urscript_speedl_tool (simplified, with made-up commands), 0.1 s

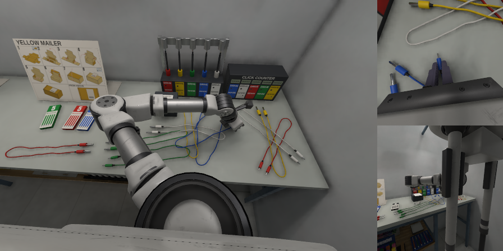R 225 557 407, 46 86 24, 46 0 -89, 10. Base. Head 4 54. Camera 572, 0 81 59, 100 0 0

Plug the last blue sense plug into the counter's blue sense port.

speedl(in_tool([0.065, 0.002, -0.083, 0.03, 0.00, -0.05]), a=5)
rq_move(255)
set_base([0.000, 0.000, 0.00])
set_head([0.00, 0.00])
